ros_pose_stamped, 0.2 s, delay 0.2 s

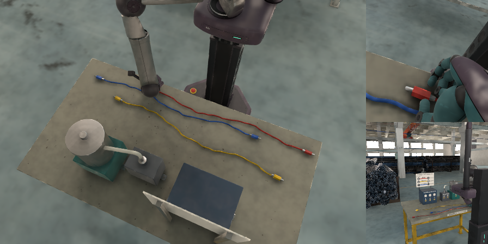R 315 -272 5, 8 -41 -91, -99 3 -10, 13, tips 17 28 107, 17 67 108, 6 43 74, -10 40 66, -21 39 60. Base. Camera 904 217 1209, -37 -19 -91, -40 91 -3
pose: {position: {x: 0.3150, y: -0.2716, z: 0.0055}, orientation: {x: 0.672, y: -0.708, z: 0.183, w: 0.115}}
gripper: {position: 0.0125}
thumb: {thumb_x: 0.0170, thumb_y: 0.0275, thumb_z: 0.1065}
index: {index_x: 0.0174, index_y: 0.0669, index_z: 0.1075}
middle: {middle_x: 0.0062, middle_y: 0.0432, middle_z: 0.0742}
ring: {ring_x: -0.0098, ring_y: 0.0400, ring_z: 0.0663}
little: {little_x: -0.0213, little_y: 0.0394, little_z: 0.0597}
base: {forward: 0.0000, left: 0.0000, turn_left: 0.000}

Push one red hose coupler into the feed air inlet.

pose: {position: {x: 0.3143, y: -0.2756, z: -0.0090}, orientation: {x: 0.672, y: -0.708, z: 0.183, w: 0.114}}
gripper: {position: 0.0111}
thumb: {thumb_x: 0.0175, thumb_y: 0.0298, thumb_z: 0.1066}
index: {index_x: 0.0176, index_y: 0.0648, index_z: 0.1075}
middle: {middle_x: 0.0058, middle_y: 0.0434, middle_z: 0.0736}
ring: {ring_x: -0.0097, ring_y: 0.0401, ring_z: 0.0659}
little: {little_x: -0.0208, little_y: 0.0394, little_z: 0.0589}
base: {forward: -0.0001, left: 0.0000, turn_left: 0.000}
